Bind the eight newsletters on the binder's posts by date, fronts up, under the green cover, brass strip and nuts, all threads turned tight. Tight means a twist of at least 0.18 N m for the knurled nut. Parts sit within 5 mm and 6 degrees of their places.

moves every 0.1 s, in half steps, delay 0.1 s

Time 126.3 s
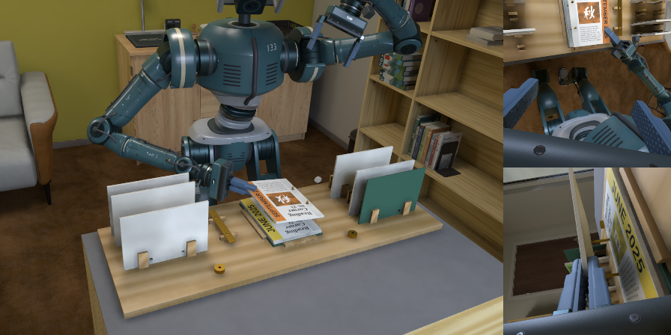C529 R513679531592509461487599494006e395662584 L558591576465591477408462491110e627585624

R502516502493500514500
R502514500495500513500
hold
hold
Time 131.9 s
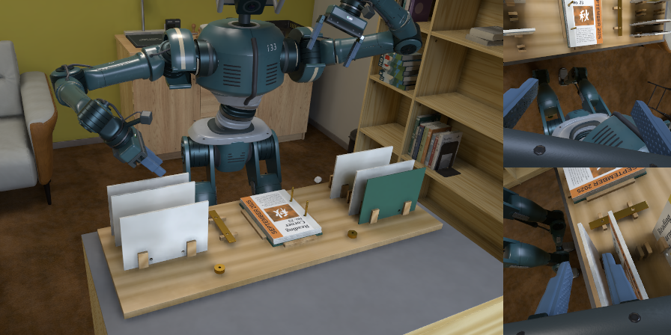C529 R447654510557578527536506407036e381616562 L558591576465591477408462491110e627585624

R430536467479484518500
R437536470486490513500
R448532476
R462526481498500502500
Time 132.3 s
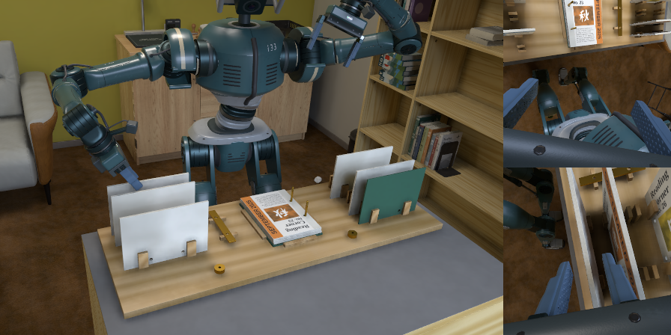C529 R433661504547585523543500410036e381617561 L558591576465591477408462491110e627585624

R473520485
R484510493
hold
R500500500
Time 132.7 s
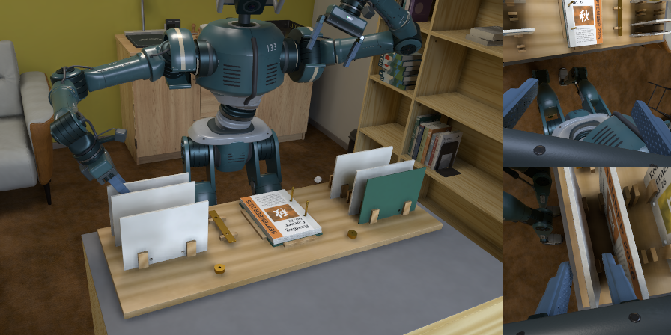C529 R429664502547586522543500410036e381617561 L558591576465591477408462491110e627585624

hold
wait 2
R502500500500500500464
hold
R500500500
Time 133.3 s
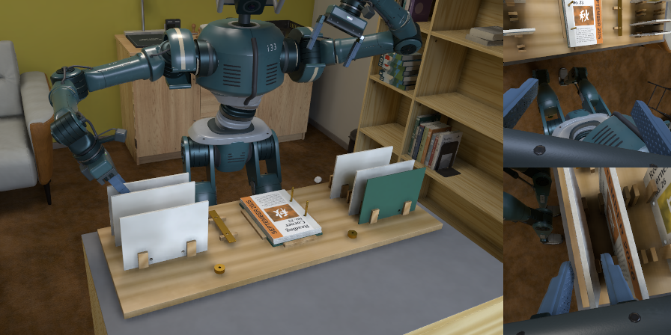C529 R429664502547586522543500410024e381617561 L558591576465591477408462491110e627585624

hold
hold
hold
hold
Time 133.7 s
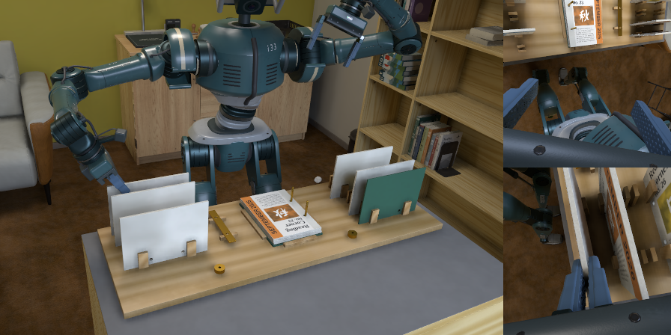C529 R429664502547586522543500410006e381617561 L558591576465591477408462491110e627585624

hold
R507490505
R520474510500500498500
R538454517503500493500
R554438526506500489500
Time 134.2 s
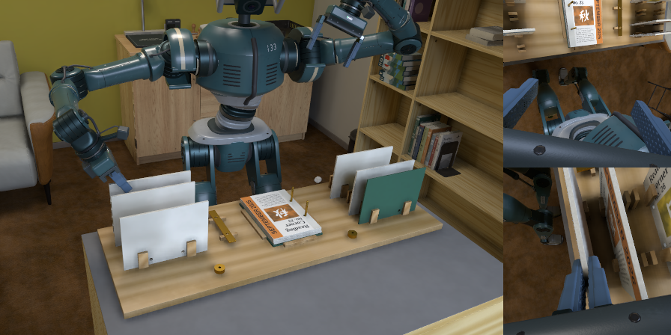C529 R433660503547585522543500410006e381616561 L558591576465591477408462491110e627585624

R564432532511500484500
R570436535516504478500
R568448533522510477500
R556460527527514480500
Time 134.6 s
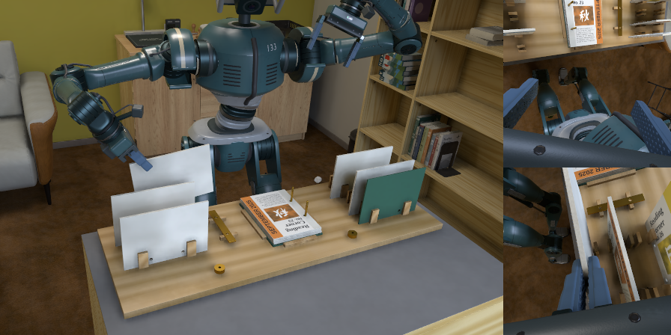C529 R447647510559576528540503409006e381616561 L558591576465591477408462491110e627585624

R547472523529516484500
R543478520530516486500
R540482518530516488500
R540486518530518488500
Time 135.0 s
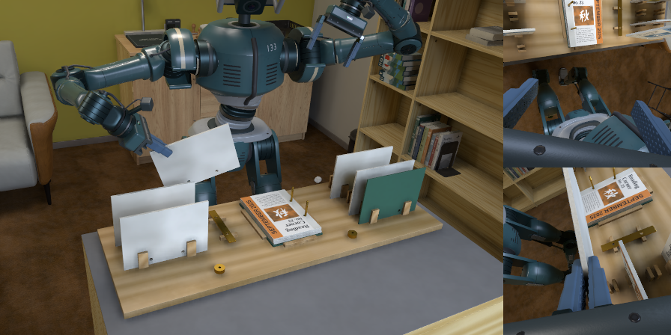C529 R458641515571561535530519407006e382617560 L558591576465591477408462491110e627585624

R540488516529518490500
R540490516529518490500
R542494516531518490500
R542496516531518492500
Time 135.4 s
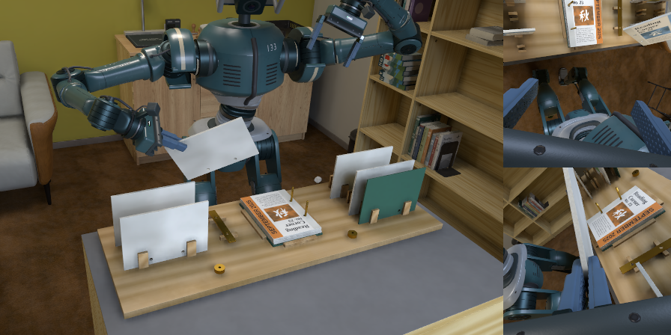C529 R467638519580547537519538410006e381618561 L558591576465591477408462491110e627585624

R544498516529518494500
R546502515529518494500
R546506515530520496500
R545510513530520496500
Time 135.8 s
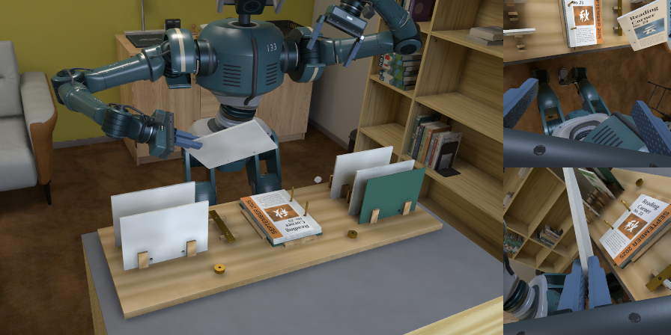C529 R477639522587535534508558419006e381619562 L558591576465591477408462491110e627585624

R543512512530520496500
R543516512530520496500
R543520512528520496500
R543522512528522496500
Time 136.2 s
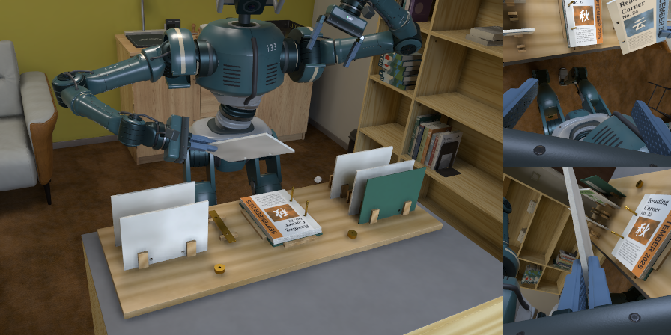C529 R487642525593526527498575433006e381622562 L558591576465591477408462491110e627585624

R543526510528522498500
R540526508528522496500
R538530509528522496500
R536532509528522496500
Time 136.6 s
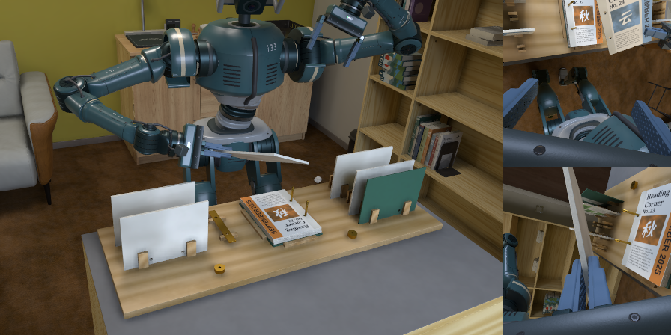C529 R496648527597520515489587452006e382625562 L558591576465591477408462491110e627585624

R535532509527522495500
R532534506527522495500
R532538506527520493500
R532544508527522493500
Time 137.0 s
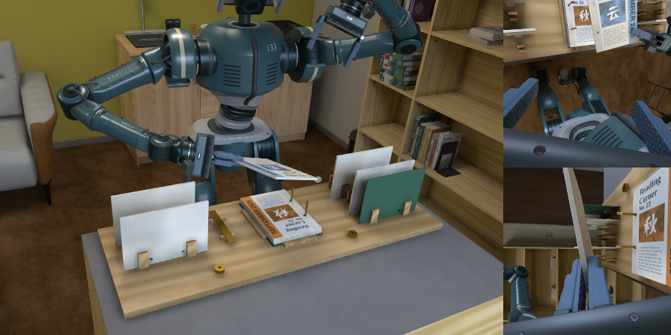C529 R504656529599515501486595474006e385632562 L558591576465591477408462491110e627585624

R531548510525520493500
R529552511519516494500
R524550507511510496500
R518542507505506497500
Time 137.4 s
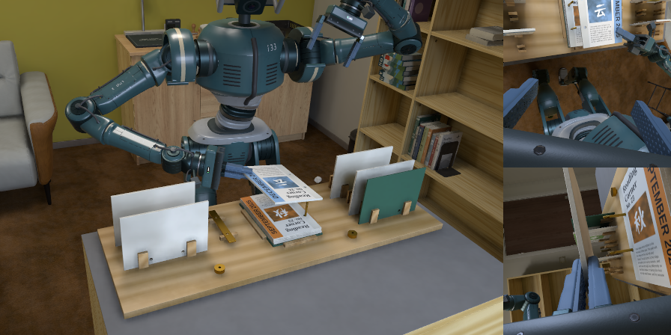C529 R510666531599511491488599491006e388641564 L558591576465591477408462491110e627585624

R511528506
hold
hold
hold
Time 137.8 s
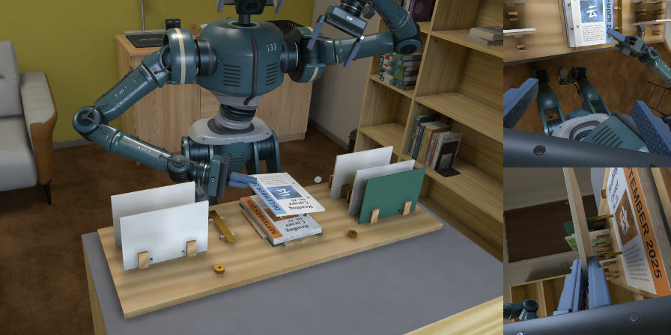C529 R513672532599511488489599494006e391647566 L558591576465591477408462491110e627585624

R500502502502500498500
R500506502
R500506502
R502506502
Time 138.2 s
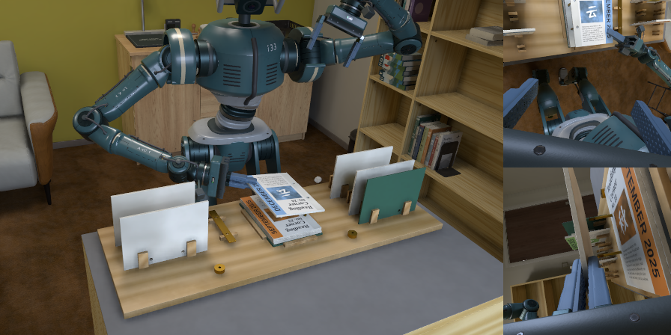C529 R513673533599510488489599495006e391648567 L558591576465591477408462491110e627585624

R502510502
R500516500
R500522498
R500526500498498500500
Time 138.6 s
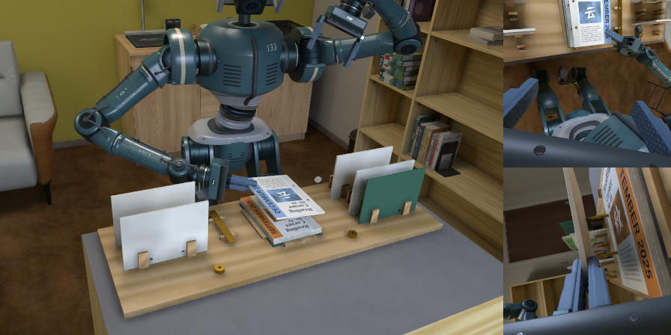C529 R513676533599510489489599495006e392651568 L558591576465591477408462491110e627585624

R500524502497498507500
R502520502494500511500
R502516500494502511500
R502512500494500509500
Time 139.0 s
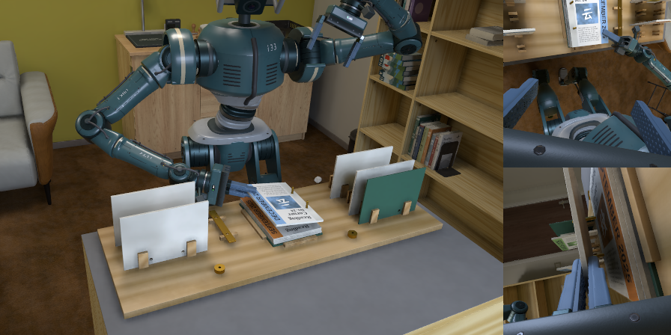C529 R513681533598516489483598492006e393649566 L558591576465591477408462491110e627585624

R500506500
hold
R500500500500500500500
hold
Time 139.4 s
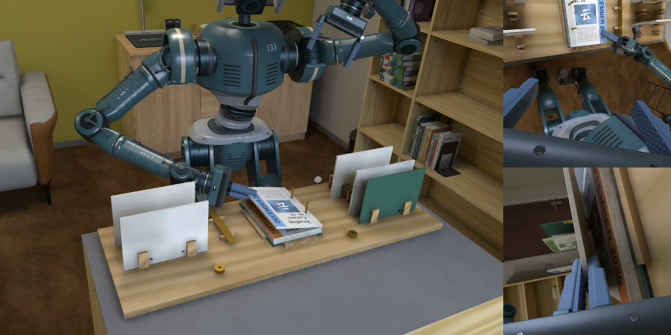C529 R513683533598519489480597490006e393648564 L558591576465591477408462491110e627585624

hold
R500500502500500500513
hold
hold
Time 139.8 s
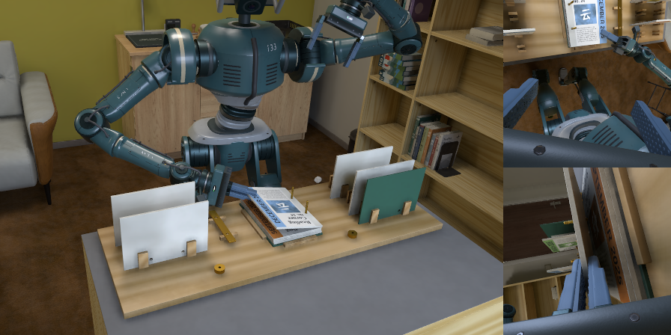C529 R513683533597520489479597490013e393648564 L558591576465591477408462491110e627585624

hold
R500498498500500498512
R500496498504500491500
R498494498507500484516
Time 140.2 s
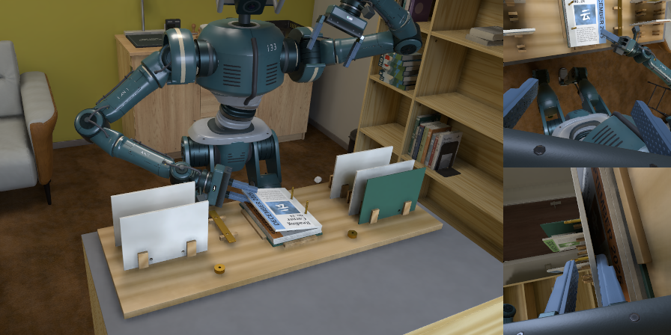C529 R513682533598518489481598490031e393650566 L558591576465591477408462491110e627585624

R496492499509500482500
R493492497509500482500
R482496500
R466500505
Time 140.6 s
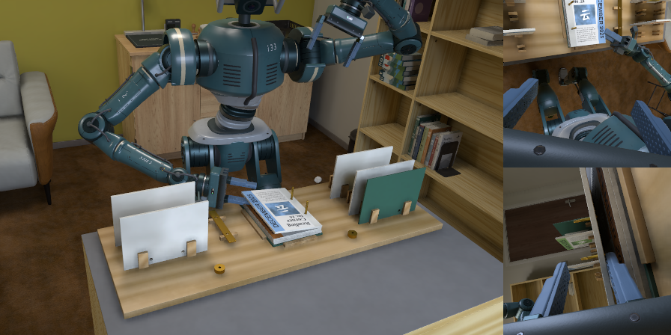C529 R512681533599506490493600497043e393654571 L558591576465591477408462491110e627585624

R456502507
R456500505
R456486505
R467468507
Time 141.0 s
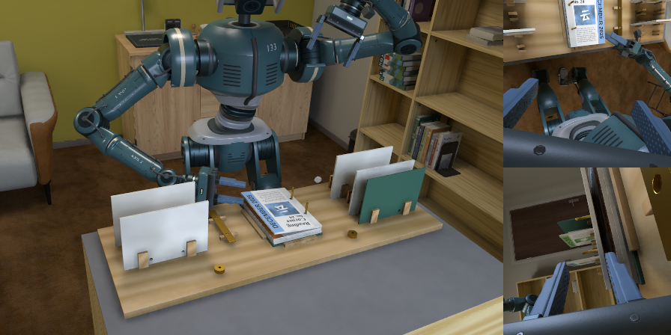C529 R503681534599506490493600497043e387648575 L558591576465591477408462491110e627585624

R513456512496500501500
R560452516490498502493
R581448516480496504500
R579446517471492508500
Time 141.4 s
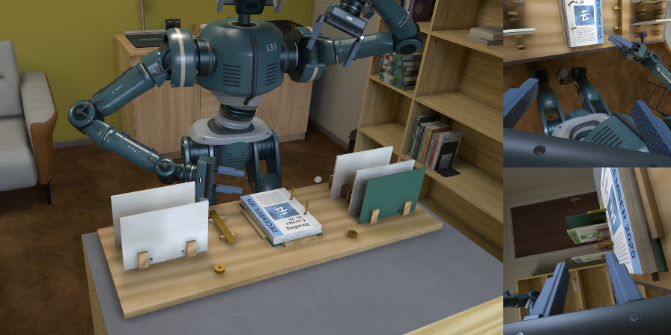C529 R509671537599507490492599491036e389647569 L558591576465591477408462491110e627585624

R570448515467490511500
R565452509467488509500
R562454506467484509500
R560454504467484509500
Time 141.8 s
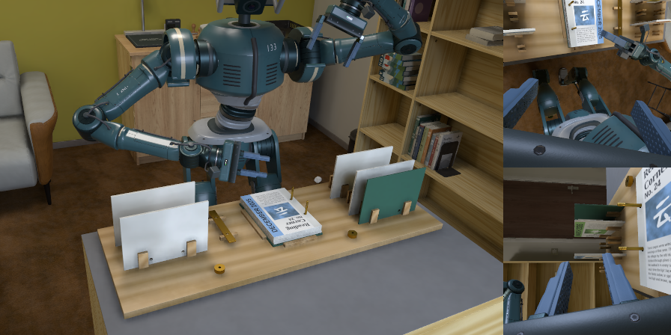C529 R524660539599511496488593466036e398640551 L558591576465591477408462491110e627585624

R557456499467482507500
R558460496467480507500
R560462492469482508500
R559462488469482508500
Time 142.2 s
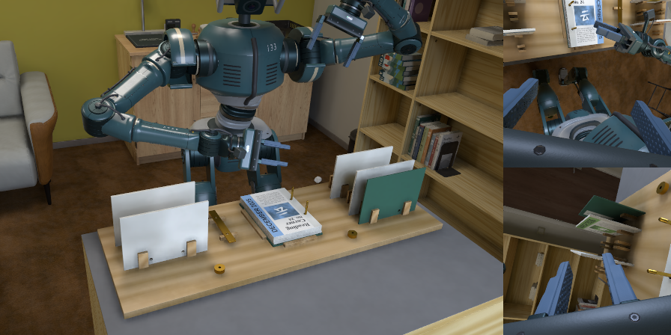C529 R537651538598517506490581442036e411625535 L558591576465591477408462491110e627585624

R559466488469480506500
R559470488469480506500
R559476488469480508500
R557480489469478508500
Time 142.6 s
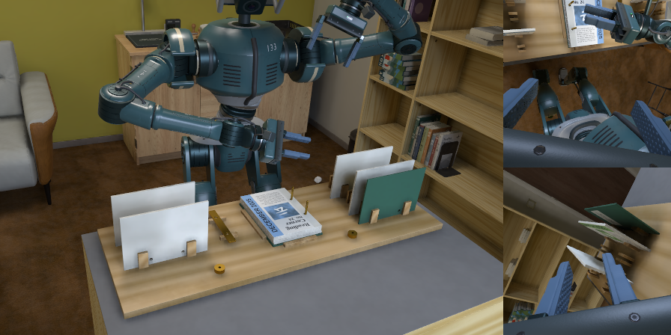C529 R550643535596525516496564423036e427611527 L558591576465591477408462491110e627585624

R553484491471478508500
R552490494471480508500
R552496496469480508500
R550500496471480508500
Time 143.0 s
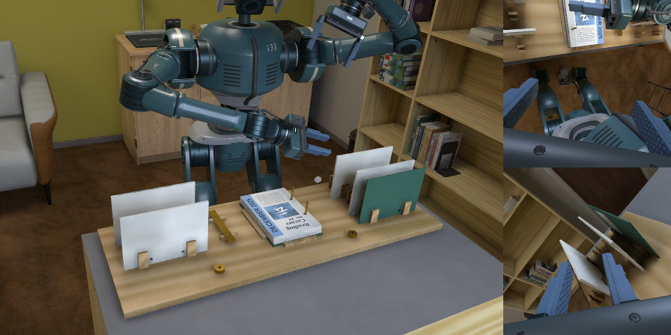C529 R562641533590536524506545411036e442603525 L558591576465591477408462491110e627585624

R548506496471478508500
R545510499471478508500
R543514500471478508500
R541520502471478510500
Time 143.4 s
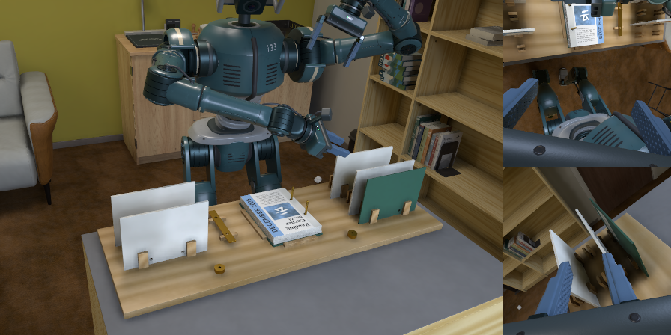C529 R573642533583548530520525405036e457600526 L558591576465591477408462491110e627585624

R539524502471478510500
R542530504471478508500e560510515
R547540509473480507500
R551550512475482509500
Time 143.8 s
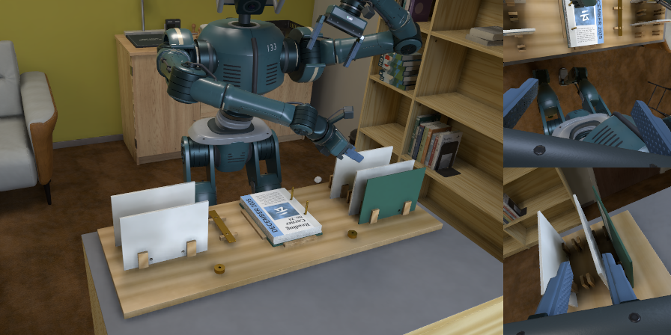C529 R581647533575559532534508406036e467600528 L558591576465591477408462491110e627585624

R548550515483488507500
R540550518491494506500
R529540515
R522528510
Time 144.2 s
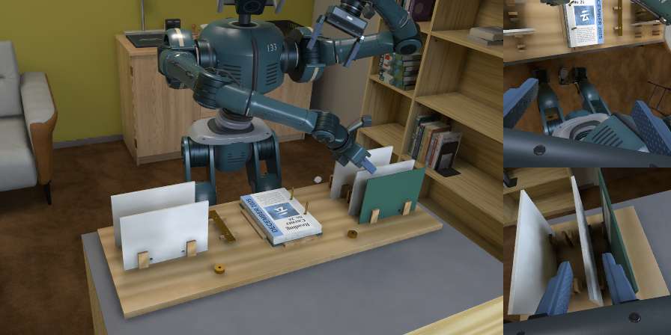C529 R592659537567567531543498410036e484606534 L558591576465591477408462491110e627585624

R511516504
hold
hold
hold
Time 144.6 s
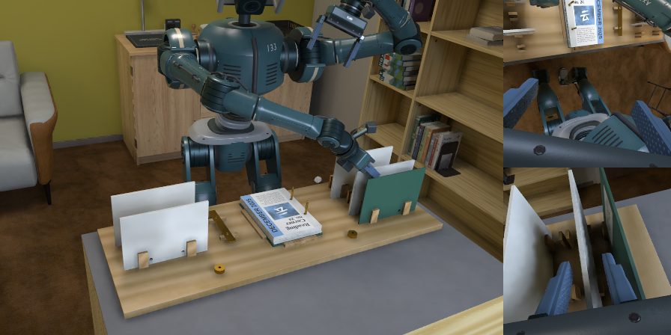C529 R594662538568567530543498410036e485608535 L558591576465591477408462491110e627585624

R498504502500500500485
R496508503498500502464
hold
R500502500500500500500
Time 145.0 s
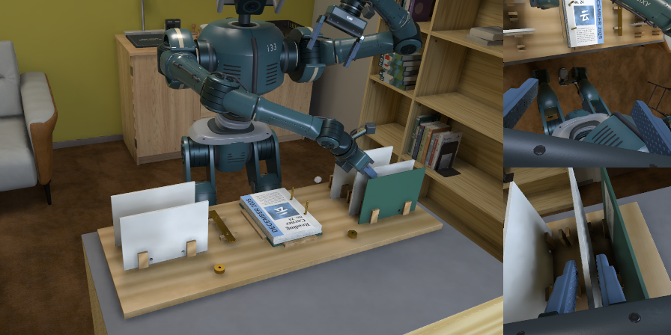C529 R594663538567568530543497410014e485607535 L558591576465591477408462491110e627585624

hold
hold
hold
R498498498
R487482495
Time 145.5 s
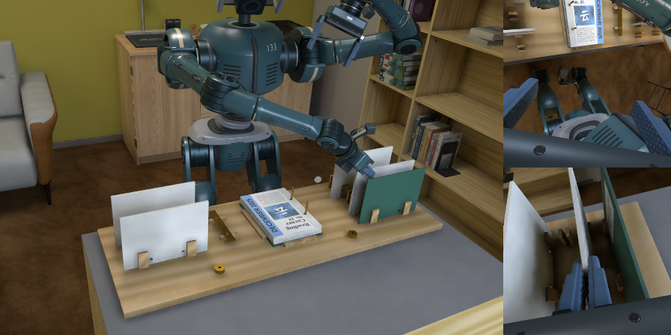C529 R593663538567568530543498410006e485608535 L558591576465591477408462491110e627585624

R471464487502500498500
R455444480506500489500
R444432475510500480500
R441432471513502475500
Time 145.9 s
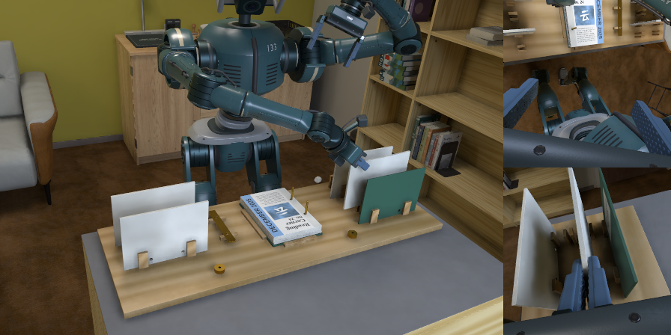C529 R584652534572561532542498409006e472604529 L558591576465591477408462491110e627585624

R444442475519506474500
R451456479524510475500
R458468484527514480500
R463476489529516484500
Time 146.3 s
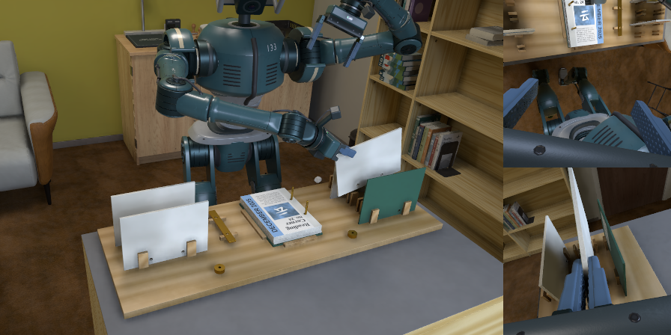C529 R573642530584542535535506407006e454610525 L558591576465591477408462491110e627585624

R466480493530516486500
R466482495530516488500
R466484495531516490500
R462488495531516490500
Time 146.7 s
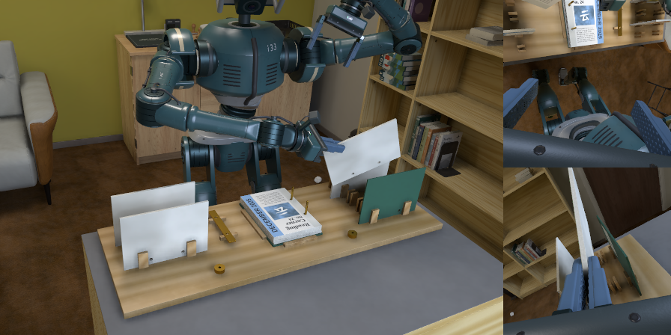C529 R566638528591526531525525406006e442617525 L558591576465591477408462491110e627585624

R460490496531516490500
R459494498529518492500
R457496498529518492500
R455500501531516494500
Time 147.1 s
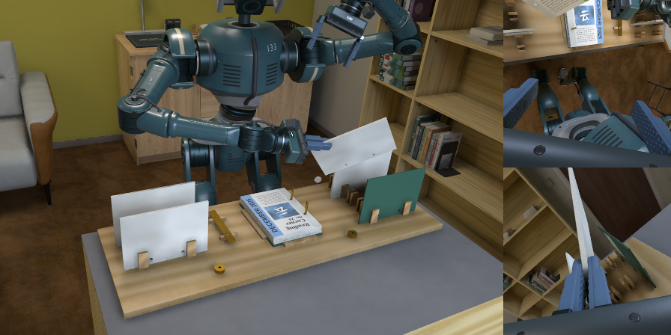C529 R556637528597513522514545412006e430623528 L558591576465591477408462491110e627585624

R453504501531516494500
R453506501530518496500
R452510504530518496500
R452514505530518498500
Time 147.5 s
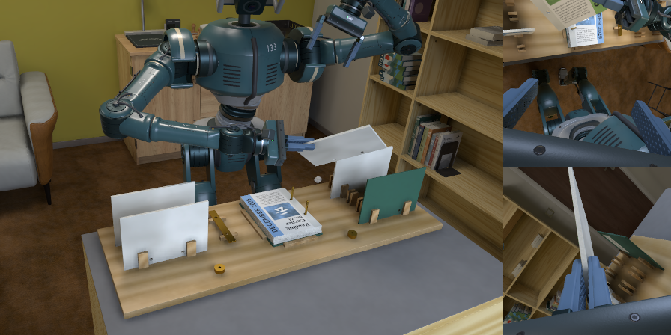C529 R546638528599506511504564423006e417628533 L558591576465591477408462491110e627585624

R450520506530520498500
R453522507528520498500
R452526505528520498500
R456528505530520498500
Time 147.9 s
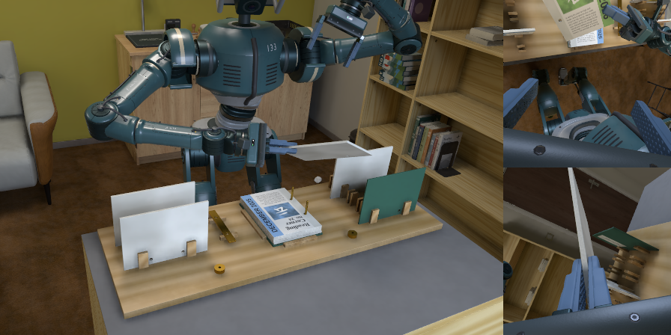C529 R535643529600505496494580440006e406634542 L558591576465591477408462491110e627585624

R458532502530520496500
R460534502528520496500
R462536502528522496500
R465536501529522494500
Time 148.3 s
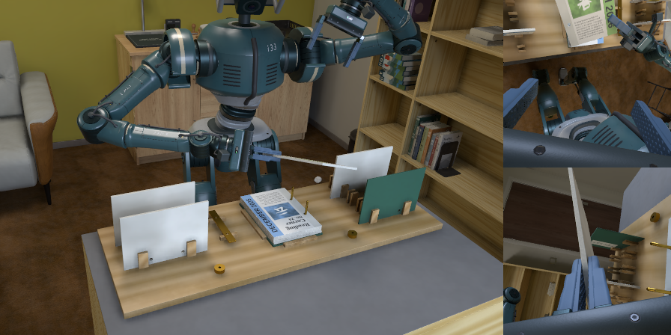C529 R527650530598505483488590458006e400641550 L558591576465591477408462491110e627585624

R467540498529520494500
R467544500529520494500
R467548500527520493500
R468552502523516493500
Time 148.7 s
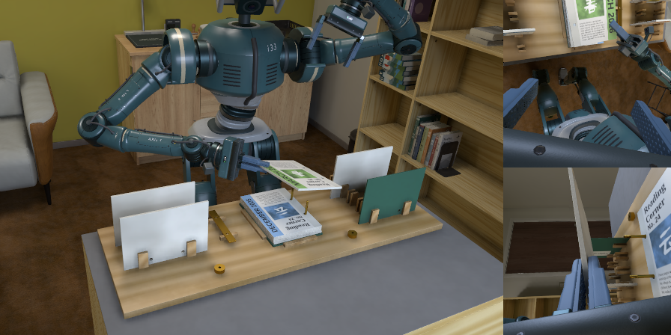C529 R519661530594507467487598484006e394654569 L558591576465591477408462491110e627585624

R470556502517512495500
R478548502511508496500
R484536503
R492520502502502500500
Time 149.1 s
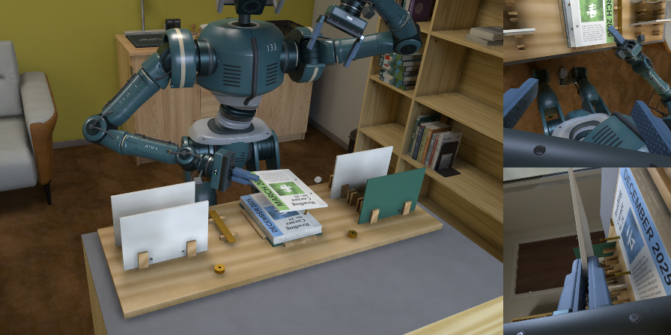C529 R513671531592508462489599494006e393659581 L558591576465591477408462491110e627585624

hold
hold
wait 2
R500504500
R500512500500498498500
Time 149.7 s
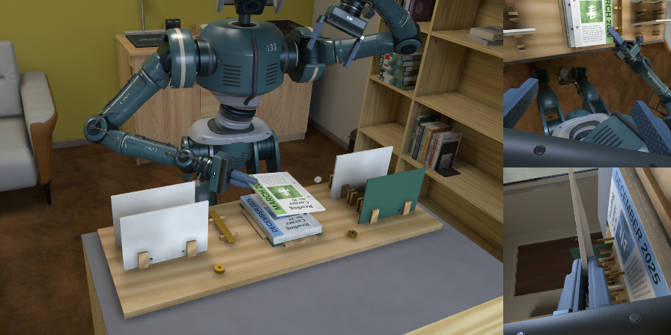C529 R513672531592509461489599495006e393660581 L558591576465591477408462491110e627585624

R500514500
R500516500
R500524500498500500500
R500532500496500503500
